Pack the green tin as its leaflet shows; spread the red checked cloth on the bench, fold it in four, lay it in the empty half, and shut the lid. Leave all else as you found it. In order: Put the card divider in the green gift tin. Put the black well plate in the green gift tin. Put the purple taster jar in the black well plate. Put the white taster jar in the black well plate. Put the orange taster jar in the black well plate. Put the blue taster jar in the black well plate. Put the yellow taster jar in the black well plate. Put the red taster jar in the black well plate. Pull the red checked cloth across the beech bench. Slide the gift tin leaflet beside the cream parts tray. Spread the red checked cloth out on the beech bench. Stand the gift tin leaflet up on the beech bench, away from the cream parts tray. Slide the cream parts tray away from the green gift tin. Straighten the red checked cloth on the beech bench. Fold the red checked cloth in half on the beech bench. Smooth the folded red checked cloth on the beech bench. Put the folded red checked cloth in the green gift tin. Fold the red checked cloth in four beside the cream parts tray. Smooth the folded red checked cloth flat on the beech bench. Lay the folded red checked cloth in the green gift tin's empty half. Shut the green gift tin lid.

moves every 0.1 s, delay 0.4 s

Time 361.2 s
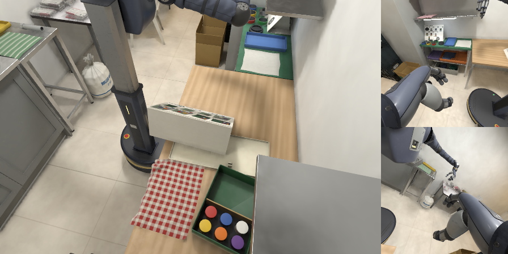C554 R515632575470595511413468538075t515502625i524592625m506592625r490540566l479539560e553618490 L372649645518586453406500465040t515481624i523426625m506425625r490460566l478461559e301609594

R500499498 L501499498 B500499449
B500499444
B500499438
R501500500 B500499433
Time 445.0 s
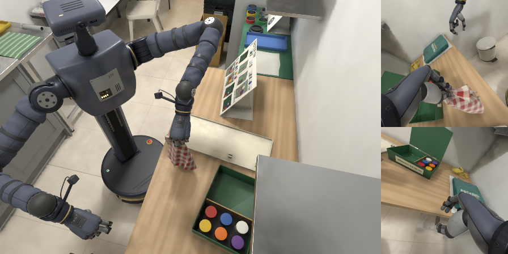C554 R419711300517597517587493450036t515521624i523572626m506572625r490540566l478539560e317678334 L485687371500600501521499598000t515464625i526454624m506453626r490457556l478459551e522621466

R507491517512506489500e490495506 L493478492499488500500
R506491517513506489500 L492479492499487499500
R507492517513507489500 L492481492499487499500
R507491516512507489500 L492482492500487500500
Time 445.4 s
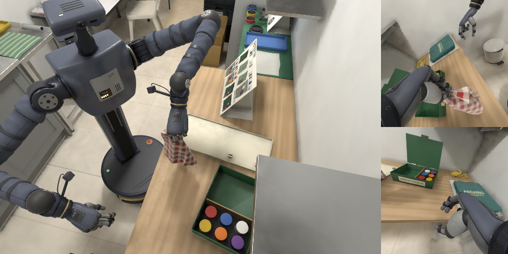C554 R423707308535588531580490441036t515521624i523572626m506572625r490540566l478539560e313677336 L483676369500600500509500600000t515464625i526454624m506453626r490457556l478459551e518614465

R507491516512506489500 L492483491500487500500
R507492517512506489500 L491483491499487500500
R507492518513507489500 L491483491499487500500
R507492518513507489500 L492483492499486499500
